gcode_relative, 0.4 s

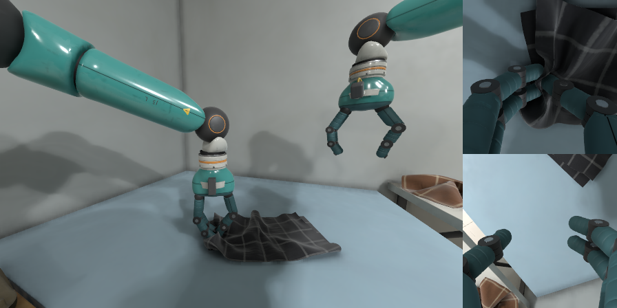R 515 -325 159, 0 -1 -100, 77 64 -1, 59, tips 0 -39 146, 12 38 147, -12 38 147. L 515 1 -23, 0 -1 -100, -4 -100 1, 0, tips 0 10 145, 12 -4 146, -12 -4 146. Base. Head -5 8. Camera 193 -8 197, 99 -9 -14, -9 -100 0

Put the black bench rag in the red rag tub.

T1 G91 G1 X0.0 Y0.0 Z0.0 A0.0 B0.0 C0.0 S59.9
T2 G91 G1 X-1.3 Y-0.9 Z10.0 A0.2 B0.0 C0.2 S0.3
